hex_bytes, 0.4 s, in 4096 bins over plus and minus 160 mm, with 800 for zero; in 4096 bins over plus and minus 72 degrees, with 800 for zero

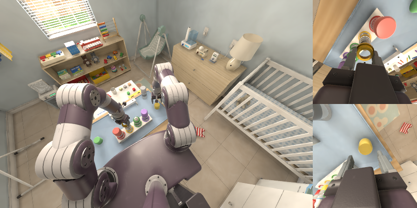R 3 824 536, 0 100 -2, 99 0 15, 72. L -236 736 290, 0 100 1, -93 0 37, 47. Base. Camera 940, 0 85 52, 100 0 0

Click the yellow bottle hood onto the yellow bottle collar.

80B81289780780B8103B58038018008008008009A0800800800
